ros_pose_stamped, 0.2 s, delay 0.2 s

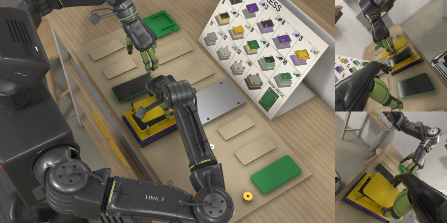R 393 -16 121, 14 8 -99, 3 100 8, 66, tips 16 6 124, 24 87 125, 6 88 125, -10 43 56, -22 41 51. L 423 159 131, 1 -1 -100, -19 98 -1, 89, tips 15 5 125, 24 -99 126, 6 -98 125, -10 -40 66, -21 -39 59. Base. Camera 3 -709 1191, 30 50 -81, 85 -52 0
right_pose: {position: {x: 0.3931, y: -0.0163, z: 0.1214}, orientation: {x: 0.016, y: 0.997, z: 0.040, w: 0.072}}
right_gripper: {position: 0.0662}
right_thumb: {thumb_x: 0.0158, thumb_y: 0.0063, thumb_z: 0.1245}
right_index: {index_x: 0.0237, index_y: 0.0874, index_z: 0.1254}
right_middle: {middle_x: 0.0059, middle_y: 0.0875, middle_z: 0.1249}
right_ring: {ring_x: -0.0101, ring_y: 0.0426, ring_z: 0.0558}
right_little: {little_x: -0.0219, little_y: 0.0415, little_z: 0.0509}
left_pose: {position: {x: 0.4229, y: 0.1594, z: 0.1308}, orientation: {x: -0.093, y: 0.996, z: -0.005, w: 0.004}}
left_gripper: {position: 0.0886}
left_thumb: {thumb_x: 0.0149, thumb_y: 0.0050, thumb_z: 0.1246}
left_index: {index_x: 0.0241, index_y: -0.0988, index_z: 0.1258}
left_middle: {middle_x: 0.0062, middle_y: -0.0984, middle_z: 0.1253}
left_ring: {ring_x: -0.0099, ring_y: -0.0402, ring_z: 0.0664}
left_little: {little_x: -0.0210, little_y: -0.0394, little_z: 0.0594}
base: {forward: 0.0000, left: 0.0000, turn_left: 0.000}

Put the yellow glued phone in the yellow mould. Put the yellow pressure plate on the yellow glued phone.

right_pose: {position: {x: 0.3879, y: 0.0088, z: 0.0801}, orientation: {x: 0.003, y: 0.996, z: 0.047, w: 0.080}}
right_gripper: {position: 0.0510}
right_thumb: {thumb_x: 0.0158, thumb_y: 0.0314, thumb_z: 0.1225}
right_index: {index_x: 0.0230, index_y: 0.0757, index_z: 0.1253}
right_middle: {middle_x: 0.0056, middle_y: 0.0752, middle_z: 0.1231}
right_ring: {ring_x: -0.0106, ring_y: 0.0421, ring_z: 0.0564}
right_little: {little_x: -0.0213, little_y: 0.0407, little_z: 0.0512}
left_pose: {position: {x: 0.4346, y: 0.2184, z: 0.1287}, orientation: {x: -0.129, y: 0.992, z: -0.002, w: 0.003}}
left_gripper: {position: 0.0891}
left_thumb: {thumb_x: 0.0149, thumb_y: 0.0054, thumb_z: 0.1248}
left_index: {index_x: 0.0240, index_y: -0.0994, index_z: 0.1255}
left_middle: {middle_x: 0.0061, middle_y: -0.0983, middle_z: 0.1253}
left_little: {little_x: -0.0208, little_y: -0.0394, little_z: 0.0596}
base: {forward: 0.0001, left: 0.0000, turn_left: 0.000}
